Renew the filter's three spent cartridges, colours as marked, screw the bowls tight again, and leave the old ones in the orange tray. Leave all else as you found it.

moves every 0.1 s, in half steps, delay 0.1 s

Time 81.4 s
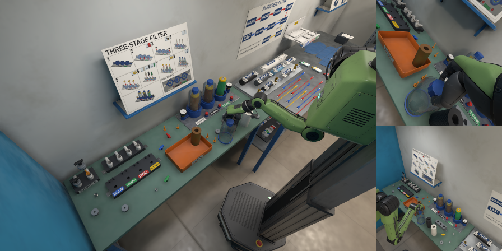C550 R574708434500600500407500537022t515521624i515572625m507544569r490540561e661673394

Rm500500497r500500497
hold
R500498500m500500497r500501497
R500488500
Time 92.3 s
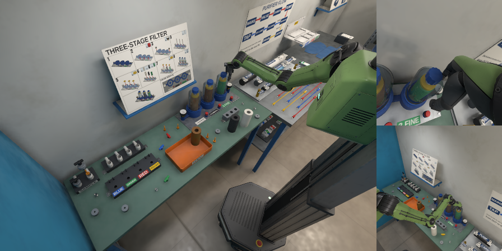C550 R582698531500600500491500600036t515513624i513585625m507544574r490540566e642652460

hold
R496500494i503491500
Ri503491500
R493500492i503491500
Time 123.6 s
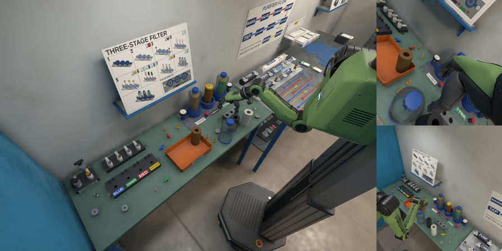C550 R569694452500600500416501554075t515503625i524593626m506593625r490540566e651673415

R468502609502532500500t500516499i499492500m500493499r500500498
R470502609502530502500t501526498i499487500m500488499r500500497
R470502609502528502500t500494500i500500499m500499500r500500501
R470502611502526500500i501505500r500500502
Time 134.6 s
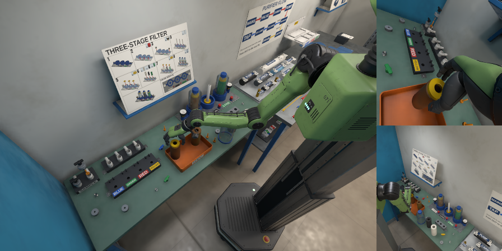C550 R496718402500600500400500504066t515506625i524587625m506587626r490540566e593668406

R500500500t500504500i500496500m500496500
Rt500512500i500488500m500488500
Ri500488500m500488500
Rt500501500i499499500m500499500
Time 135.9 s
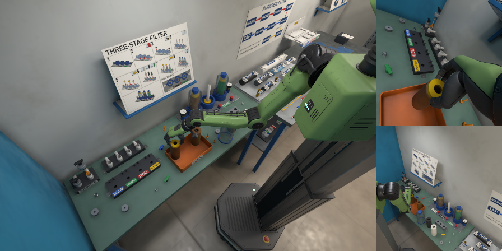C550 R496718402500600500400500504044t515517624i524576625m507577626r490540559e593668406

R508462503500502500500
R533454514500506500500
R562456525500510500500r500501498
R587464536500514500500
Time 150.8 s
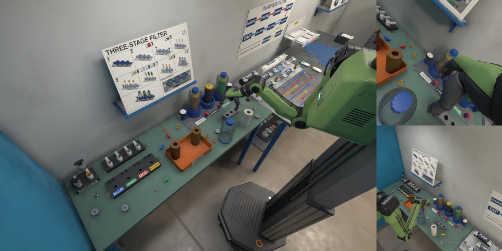C550 R574693447499600500414499551073t515502624i524591625m506591625r490540566e657674408

R523498426498478498500
R513500453500486500500
R505500480
hold
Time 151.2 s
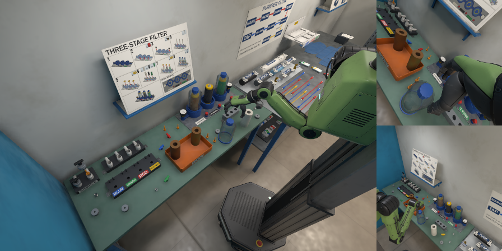C550 R577693436500600500409499540073t515502624i524591625m506591625r490540566e660674397

hold
hold
R498500498500500500500m500499500
Rt500497500i498505500m499487497
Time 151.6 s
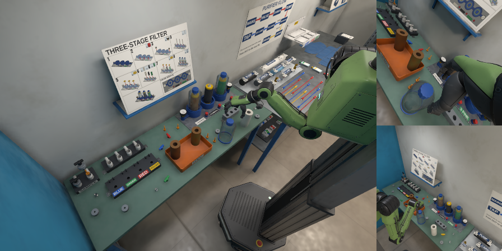C550 R577693436500600500409500540073t515502624i524591625m506591625r490540566e660674397

Rt500491500i495510500m499465482
Rt500488499i493513499m500459463
Rt501489498i494509498m501470455
Rt500494499
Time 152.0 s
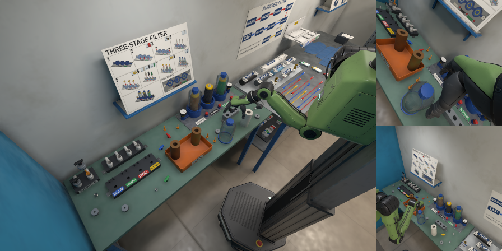C550 R577693436499600500408500540070t515491624i517604624m505547589r490540566e659674397

R500500500
Rt500499500m500499496
hold
hold
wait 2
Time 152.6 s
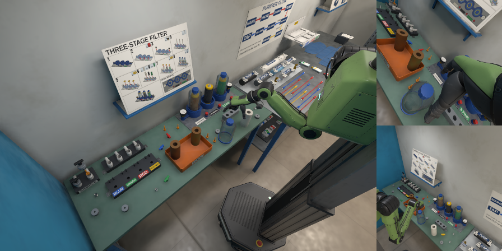C550 R577693436499600500409500540072t515488623i516606624m506543574r490540566e660674397

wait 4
R494518494500498500500t500507502i499486502
R485536491500494498500t500512502i499482502
R485548489t500511501i500485501
R489548493500498500500t500511500i500489500
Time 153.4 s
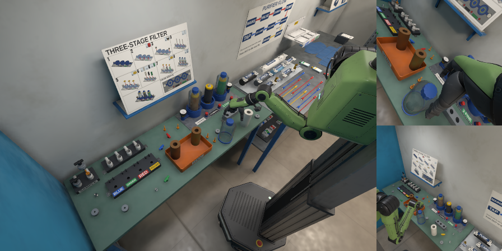C550 R575699435500600500407500538053t515499625i515589626m506543574r490540566e659673395

R496548496t500509499i500491500
R500544498t500510500i500496500
R500528498t500506500
Rt500504500i501494499m500500499r500500499
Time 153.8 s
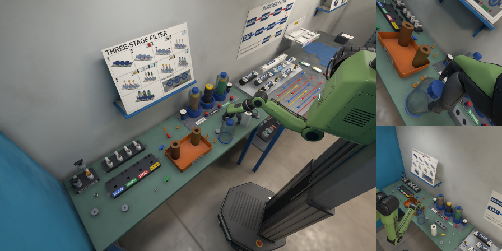C550 R574708434500600500407500538038t515509625i515582626m506543574r490540566e661673394

Rt500501500i500498500m500501500r499500500
Rt500507500i500495500m500501500r500500501
Rt500511500i500489500m500500501r500500501
Rt500511500
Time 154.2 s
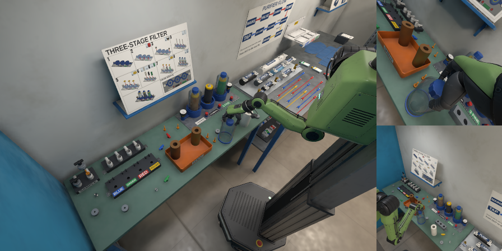C550 R574708434500600500407500538028t515516625i515575625m506544574r490540566e661673394

Rt500511500i499500500
Rt500502499i500497499m500500499r500500499
Rt500507498i501488497m500500497r500500497
Rt501511497i503480495
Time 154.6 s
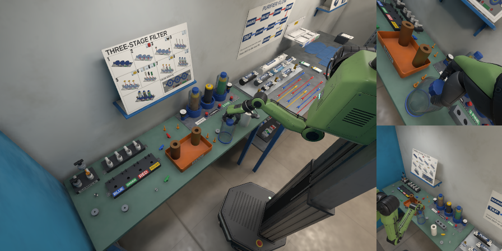C550 R574708434500600500407500538023t515520624i515572625m506544573r490540565e661673394

Rt501514497i502483496m500500497r500500497
Rt501517496i502483496m500500497r500500497
Rm500500497r500500497
R500500500m500500497r500500497
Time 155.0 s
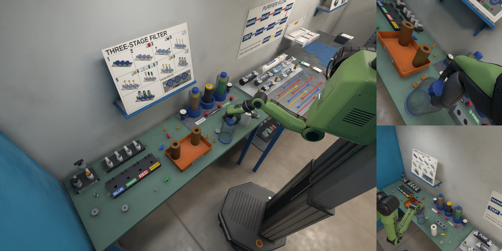C550 R574708434500600500407500538022t515520624i515571625m506544569r490540561e661673394

Rm500500497r500501497
hold
Rm500500497r500501497
hold
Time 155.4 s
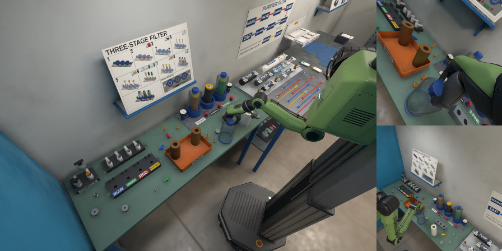C550 R574708434500600500407500538022t515520624i515571625m506544566r490541558e661673394

R500498500m500500497r500501498
R500498502
hold
R500498500m500501499r500501500
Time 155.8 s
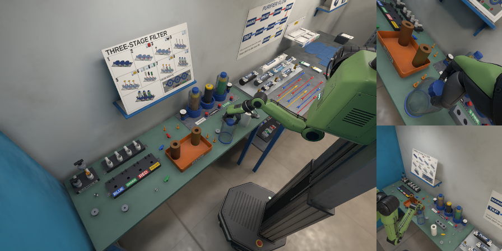C550 R574708434500600500407500538022t515520624i515571625m506544563r490543556e661673394

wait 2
R500488500
R500476500
R500456500
R500438502500498500500
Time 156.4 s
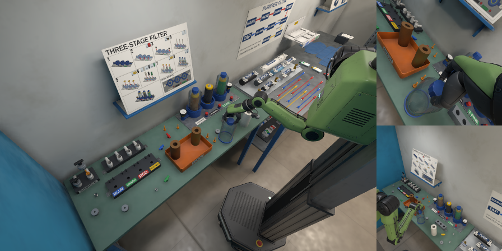C550 R574705434500600500407500538023t515520624i515571625m506545563r490543556e660673394

R495422512500502500500
R492418527500506500500
R486424549500514500500
R479434568500522498500
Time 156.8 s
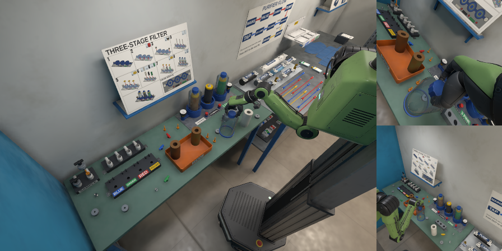C550 R573689438500600500408500540023t515520624i515571625m506545563r490543556e653674403

R476442582500528498500
R475448590500532500500
R473450592500534500500
R473450592500532500500
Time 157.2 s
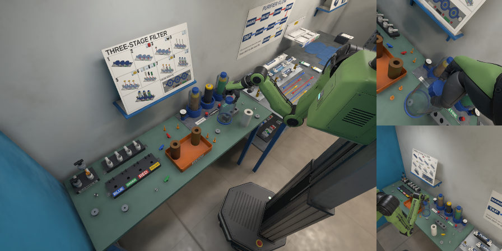C550 R568677455500600500419500559023t515520624i515571625m506545563r490543556e642671423

R473450592502532500500
R473450592502530500500
R475450592502528500500
R475452594502526500500
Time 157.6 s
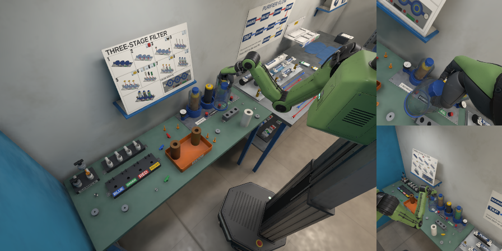C550 R562667475500600499434501575023t515520624i515571625m506545563r490543556e632663439

R473456594502524500500
R473460594500522500500
R473466596500520502500
R473474598502516502500
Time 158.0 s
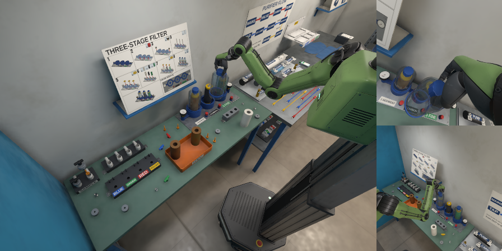C550 R556659495501600499448501585023t515520624i515571625m506545563r490543556e623652452

R477484590502512502500
R480490578502508500500
R486494555500506500500
R492494533
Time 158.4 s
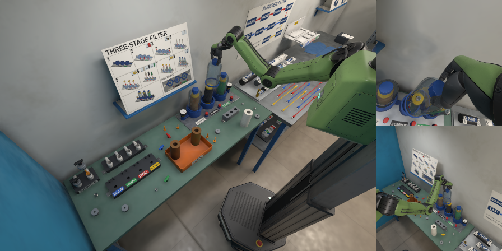C550 R551656513501600499456501590023t515520624i515571625m506545563r490543556e617642459

R497498514
Rt502516497
hold
hold
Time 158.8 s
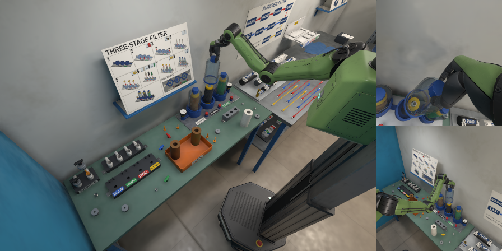C550 R550656516500600499456501590023t515520624i515571625m506545563r490543556e617641459

R500498498
hold
R500510498502498502500
R500534496504498502500
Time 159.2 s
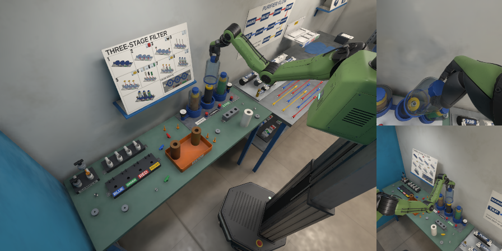C550 R550656516500600500456500590023t516520624i515570625m506545563r490543556e617642459

R502562496504496502500
R502586494506492504500
R503600492508490503500
R505602490506490506500
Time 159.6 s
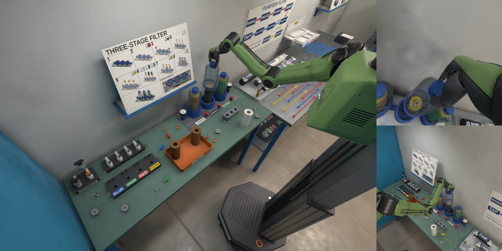C550 R550671515498600503452496588023t516520624i515570625m506545563r490543556e624650455

R503592492506490504500
R504578494506490504500
R502558496
R500538496502496502500
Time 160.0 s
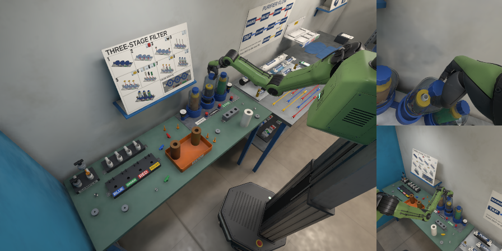C550 R551689514495600507446491584023t516520624i515570625m506545563r490543556e629655451

R500518498
R500508498
R502502496500500500500
R503500492
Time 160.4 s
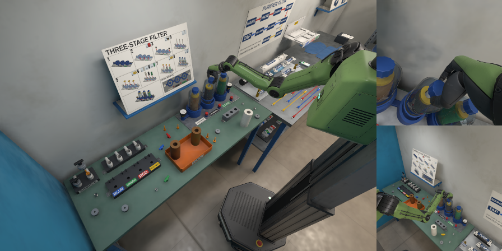C550 R551694514495600508445491583023t516520624i515570625m506545563r490543556e629656450

R503500490
R503500490498500498500
R502502498496502496500
R495504508494504496500
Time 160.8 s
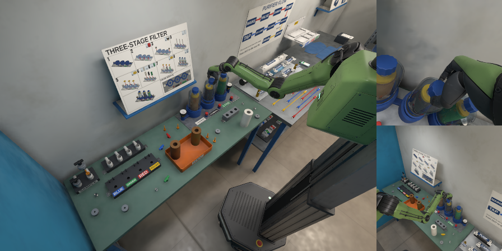C550 R552694512496600507445492583023t516520624i515570625m506545563r490543556e630656449

R491508515492506495500
R487510519490508495500
R491508517492506497500
R497504508
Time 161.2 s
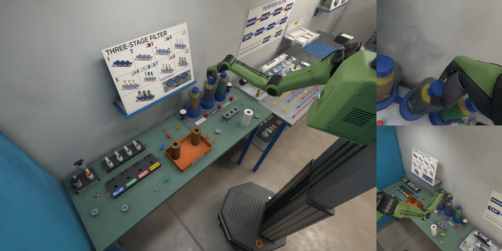C550 R550696515499600501449499586023t516520624i515570625m506545563r490543556e623652452

hold
R502498500500500500500
hold
hold
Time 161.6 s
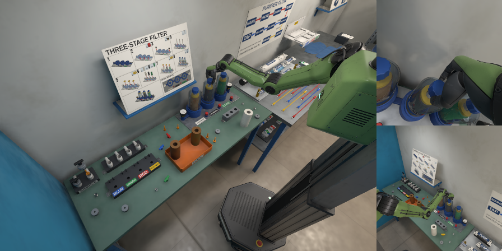C550 R550697516500600500450500587023t516520624i515571625m506545563r490543556e623652452

hold
Rt500516497
R502500500
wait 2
R502502500t500508499i501491499
Rt500499500i500499500
R502500500t500499500i500501500
Rt500497500i500502500
R506500494t500496500i500503500
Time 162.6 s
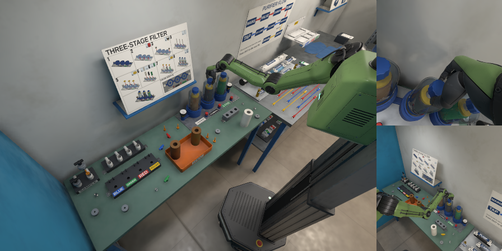C550 R550697516500600500450500587026t516518624i515573626m506545563r490543556e623652452

R509498487t500494500i500507500m500499503r500499502
R513498481t500496500i500507500m500499507r500498506
R516500479i500505499m500499508r500497507
R529500482500504500500m500500506r500498506
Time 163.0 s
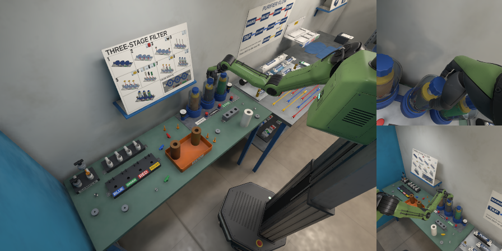C550 R552696513500600500450499587037t516513624i515586625m506543569r490541561e626654451

R541500487500508500500t499500500m500500505r500499504
R545500481500508498500i499490500
R534500467i500486501
R509500461500496500500i501484501r500500501
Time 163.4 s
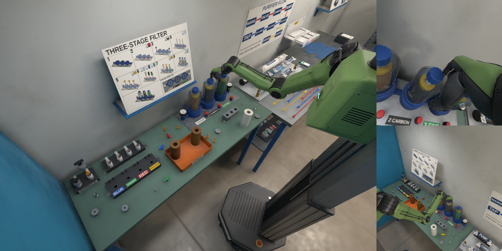C550 R560697510500600500454500589038t515513624i513589624m506543574r490540565e634658449

R485500463500490500500i502485500
R462502475500486500500i503489500
R445504488500486500500
R442506506498490500500i502503501
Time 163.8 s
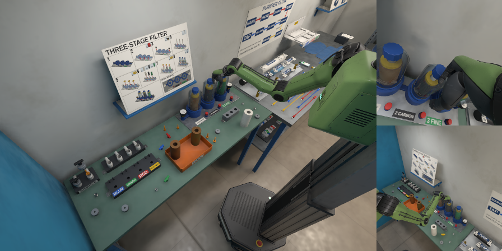C550 R556696505499600501447499585026t515513624i516565624m506543574r490540566e632659447

R454508523i501511502
R475508536500500498500i499517502
R501508540500506498500i498520502
R529506534500512500500i498519501
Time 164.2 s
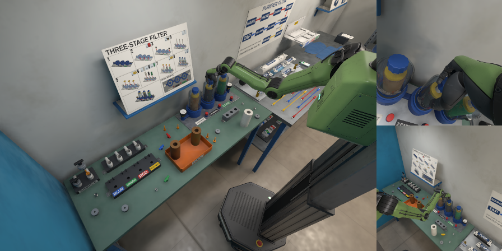C550 R549696509499600500446499584030t515513624i519573625m506543574r490540566e625655449

R552506524500514498500i496515500
R558506504500514498500
R551506484i497495500
R528502470500502500500i498491501
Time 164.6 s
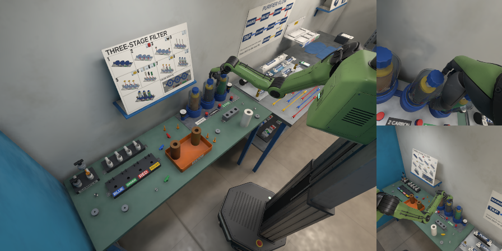C550 R559697511500600500453500588040t515513624i514592625m506543574r490540566e633658449

R503500464500496500500i499489501
R480500469498490500500i501490501
R462502477498486500500i502488501
R443502488500484500500i502493500
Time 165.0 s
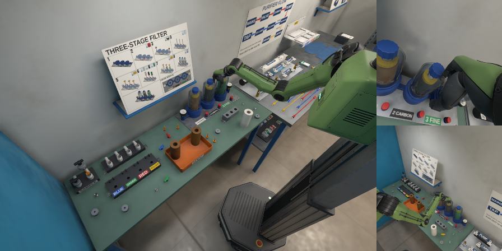C550 R560697506500600500450499587031t515513624i514575625m506543574r490540566e635659447

R432506503500486500500i502502500
R443508522i501511501
R469510536498500498500i500518502
R505508542498508498500i499518501
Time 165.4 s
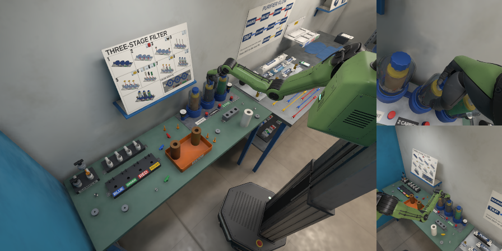C550 R549698507500600500445500584030t515513624i517573625m506543574r490540566e626656448

R533502536500512500500i498514500
R549498516500514500500i498509500
R552500500500512500500i498500500
R534500493500508500500i498493500
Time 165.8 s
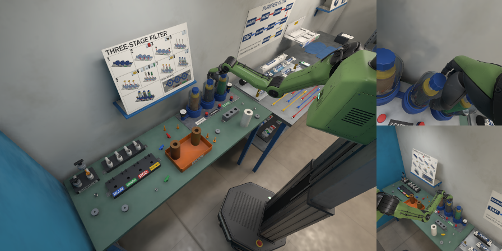C550 R557698512500600500452500588041t515513624i516594625m506543574r490540566e631657450

Ri498488500
R498498496i499488500
Ri501489500
Ri502489500
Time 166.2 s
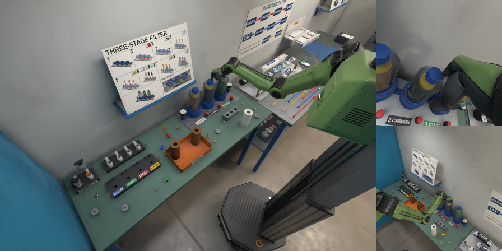C550 R558698512500600500454500589037t515513624i512586625m506543574r490540566e632657450

Ri503489500
Ri503489500
Ri503489500
hold
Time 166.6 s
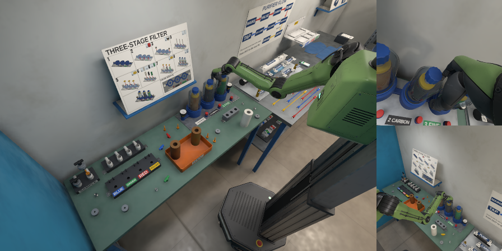C550 R559698512500600500454500589034t515513624i513581625m506543574r490540566e632657450

Ri503491500
hold
Ri503493500
Ri504493500
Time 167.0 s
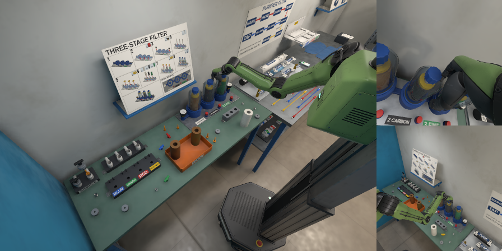C550 R559698512500600500454500589033t515513624i514579625m506543574r490540566e632657450

hold
R495500490
R503500480i503494500
R506502467500496500500
R497502462500492500500
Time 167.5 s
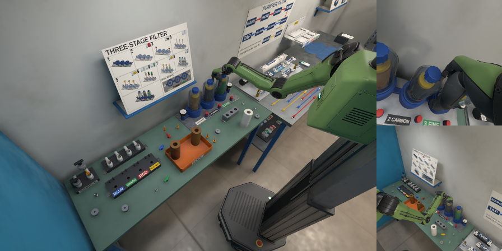C550 R560698510500600500454500589033t515513624i515579625m506543574r490540566e635659449

R481502465500488500500i502496500
R464504475500486500500
R451506488500486498500i501503501
R448508504498488498500i501508501
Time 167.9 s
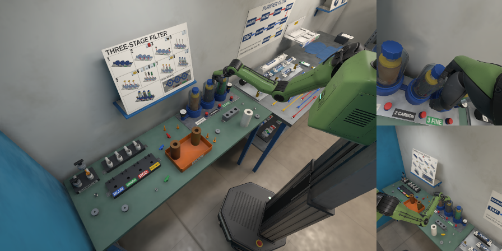C550 R558698504499600501448499586028t515513624i517568625m506543574r490540566e632659446

R453508514500492498500i500513501
R464506505500492500500i500518501
R472504498500492500500i499519501
R475502518500498500500i498508500
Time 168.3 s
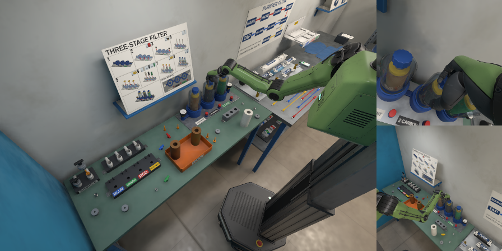C550 R549699505500600501443499582034t515513624i517580625m506543574r490540566e626657446

R481496544500504500500i498499500
R504496552500512500500
R523498546502512498500t500502500i499496500
R522502526509490489500i500499500
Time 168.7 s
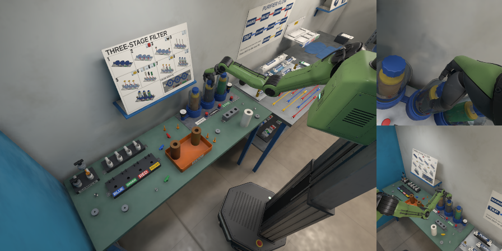C550 R548698513500600500446500584035t515513624i515582626m506543574r490540566e623652451

R506500506517464481500t501514499i501487499m500500499r500501499
R498500494520452476500t500501500i500497500m500500501r500501500
R495498492522452476500t501514498i501485498m500500499r500500499
R497500492524452478500t500494500i500504500m500500501r500500501
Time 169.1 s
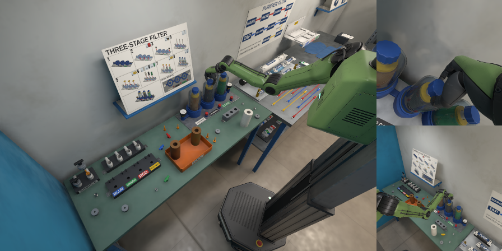C550 R550698515512598514427499569025t515520624i515575625m506543574r490541566e623653451

R500502494523458482500t500498500i500501500
R500502494515474491500t500515497i502483496m500500499r500500499
Rt502534490i504466489m500500497r500500497
R500500498t504542483i506458482m500500497
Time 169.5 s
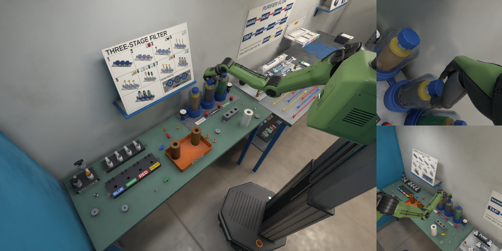C550 R550698515516594530413499549021t515522624i515573625m506543573r490540565e624655449

R500500500496504500500m500500497r500500497
R500498502486522507500t505541482i507458481m500500497r500500497
R500498504477540516500m500500497
R502498506476550522500t506541483m500500497r500500497
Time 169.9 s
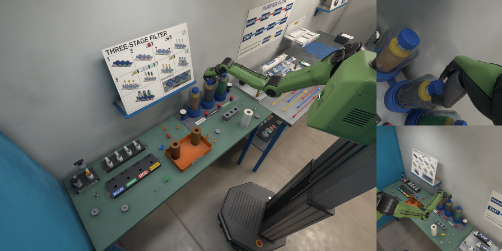C550 R550698515516596523418500557020t513523624i516573625m506543569r490540561e623653450

R505498508476552524500t509541482m500500497
R506498506478552526500m500500497r500501497
R508498505480552526500
R508500505482550527500t515541482m500501498r500501498
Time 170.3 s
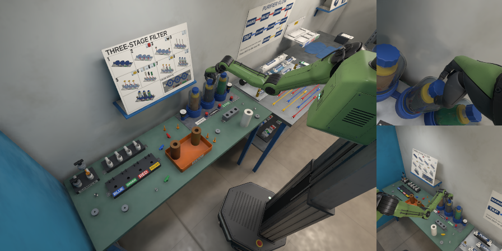C550 R550698515502600503444499583019t507524623i518572625m506543565r490541558e624653451

R510500505484548529500
R510500503488544531500
R510502503490540533500t519540482i504458481m500501499r500501499
R512502503493536535500
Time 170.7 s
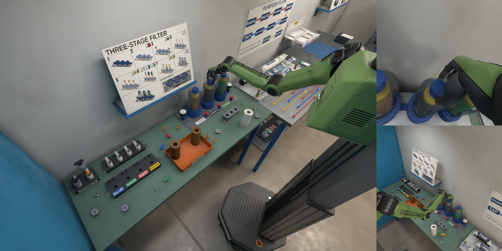C550 R550698515481598495473499596018t505525623i518572625m506544564r490542556e628655451

R512502503494530531500t522540482
R510502503495520520500
Rt526538483
hold
